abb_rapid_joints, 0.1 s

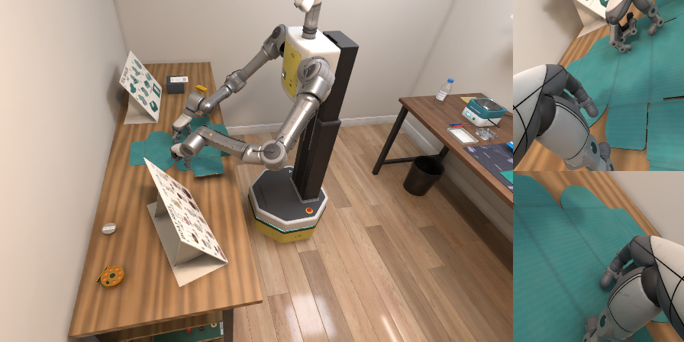R joints 34 22 -47 89 23 -61 28, 676 -56 6, 2 1 -100, 88 48 2, 27, tips 15 20 122, 17 81 123, 7 47 80, -11 44 72. L joints 40 44 -46 91 71 -48 -18, 691 180 55, 6 -9 -99, -54 83 -11, 22, tips 15 -24 122, 17 -78 124, 6 -47 80, -11 -43 72. Torso joints 743. Base. Camera 660 1278 1022, -22 -69 -69, -97 25 6
T_ROB_R: MoveAbsJ [34.3,22.1,-47.4,89.4,22.8,-60.6,28.4], vmax, fine, tool0;
T_ROB_R: g_MoveTo 27.3;
T_ROB_R: Set_thumb [14.7,20.2,121.9];
T_ROB_R: Set_index [16.6,80.5,123.3];
T_ROB_R: Set_middle [6.7,46.9,79.9];
T_ROB_R: Set_ring [-10.8,43.6,71.6];
T_ROB_L: MoveAbsJ [40.1,44.0,-46.3,91.1,71.3,-48.4,-18.5], vmax, fine, tool0;
T_ROB_L: g_MoveTo 22.2;
T_ROB_L: Set_thumb [15.3,-23.8,122.0];
T_ROB_L: Set_index [17.0,-77.9,123.6];
T_ROB_L: Set_middle [6.5,-46.6,80.1];
T_ROB_L: Set_ring [-10.7,-43.3,71.8];
Set_torso [743.3];
Set_base [0.0,0.0,0.0];

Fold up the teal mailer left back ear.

T_ROB_R: MoveAbsJ [33.6,21.6,-47.7,87.5,22.0,-58.5,28.1], vmax, fine, tool0;
T_ROB_R: g_MoveTo 27.1;
T_ROB_R: Set_thumb [14.9,20.4,122.3];
T_ROB_R: Set_index [16.7,80.3,123.8];
T_ROB_R: Set_middle [6.7,46.9,80.0];
T_ROB_L: MoveAbsJ [39.9,41.6,-47.3,86.3,72.0,-46.6,-22.6], vmax, fine, tool0;
T_ROB_L: Set_thumb [15.6,-23.6,122.0];
T_ROB_L: Set_index [16.9,-77.7,123.2];
T_ROB_L: Set_middle [6.4,-46.6,80.0];
T_ROB_L: Set_ring [-10.5,-43.3,71.3];
